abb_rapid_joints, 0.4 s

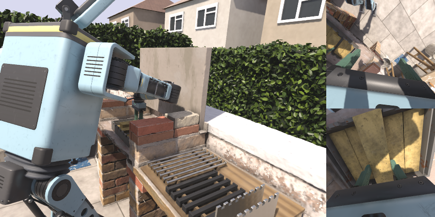R joints 90 23 -84 88 72 -88 100, 498 -87 97, 0 0 -100, 57 82 0, 56. L joints 129 67 -78 124 115 -110 63, 342 308 400, 0 0 -100, 0 100 0, 110. Torso joints 464. Base. Camera -538 -707 506, 89 39 -26, 41 -91 5
T_ROB_R: MoveAbsJ [89.7,22.8,-84.3,88.5,72.4,-87.5,99.7], vmax, fine, tool0;
T_ROB_R: g_MoveTo 55.6;
T_ROB_L: MoveAbsJ [129.3,67.2,-77.9,124.3,115.2,-110.2,62.6], vmax, fine, tool0;
T_ROB_L: g_MoveTo 110.0;
Set_torso [464.1];
Set_base [0.0,0.0,0.0];

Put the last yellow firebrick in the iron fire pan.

T_ROB_R: MoveAbsJ [89.4,22.4,-85.8,89.7,68.6,-87.3,102.4], vmax, fine, tool0;
T_ROB_R: g_MoveTo 45.6;
